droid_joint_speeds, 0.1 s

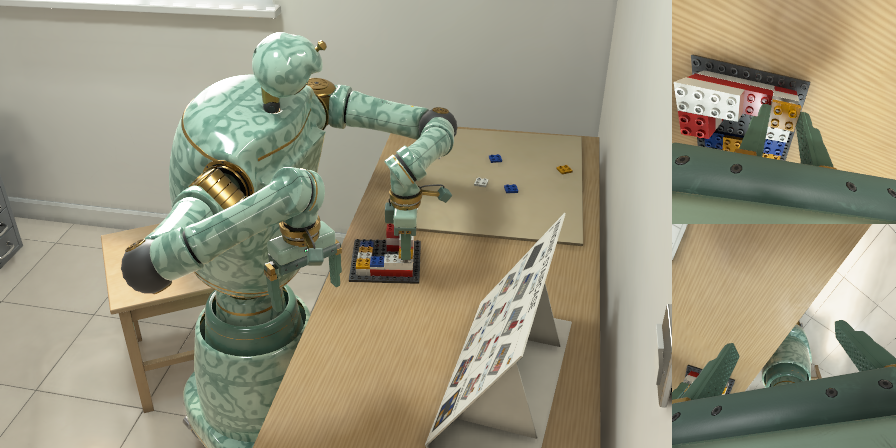R joints 152 79 -108 112 -130 148 -170, 404 -411 234, 1 0 -100, -55 -83 -1, 110. L joints 98 10 -80 102 -138 125 66, 446 -17 73, 0 0 -100, 31 -95 0, 31. Torso joints 206. Base. Camera 971 -1417 1144, -37 74 -56, 91 42 -5

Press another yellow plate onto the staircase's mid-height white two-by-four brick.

[0.01, 0.01, 0.00, 0.00, -0.01, 0.01, -0.01, 0.00, -0.04, -0.02, -0.01, -0.01, -0.03, -0.01, 0.07, 0.82, 0.000, 0.000, 0.000, 0.00]
